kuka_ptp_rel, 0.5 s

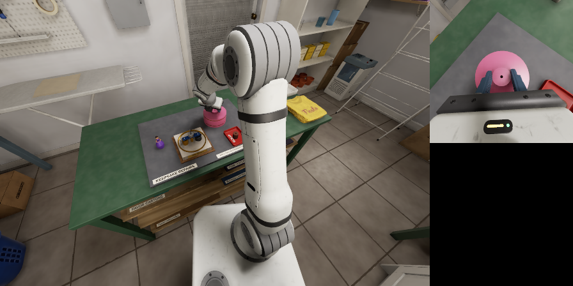R joints -18 23 108 -45 32 -101, 639 98 100, 49 -24 -84, -43 -90 1, 41. Torso joints 428. Camera 0 145 603, 62 -5 -78, -7 -100 0

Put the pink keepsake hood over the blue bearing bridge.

PTP_REL {A1 -5.19, A2 -10.08, A3 2.46, A4 7.20, A5 5.66, A6 -8.95}
GRIP(35.1)
